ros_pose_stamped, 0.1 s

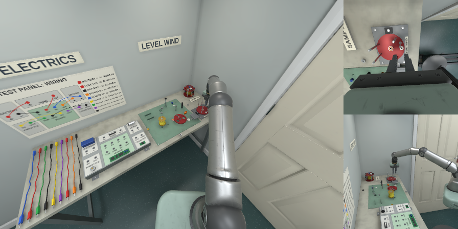R 742 -113 102, 3 -4 -100, -80 -60 0, 20. Head 2 45. Camera 13 153 720, 70 3 -71, 4 -100 0
pose: {position: {x: 0.7416, y: -0.1134, z: 0.1015}, orientation: {x: 0.894, y: -0.446, z: 0.025, w: 0.012}}
gripper: {position: 0.0196}
head: {pan: 0.039, tilt: 0.792}

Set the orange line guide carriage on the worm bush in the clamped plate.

pose: {position: {x: 0.7413, y: -0.0764, z: 0.1227}, orientation: {x: 0.908, y: -0.418, z: 0.014, w: 0.010}}
